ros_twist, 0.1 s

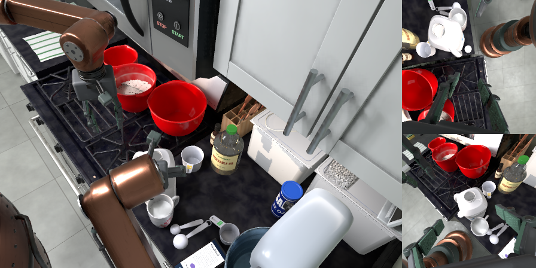R 490 -45 261, 33 47 -82, 82 -57 0, 135. L 479 151 285, 0 0 -100, -91 42 0, 55. Camera 293 -419 930, 45 45 -77, 76 -65 6

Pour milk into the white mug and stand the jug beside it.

finished: true
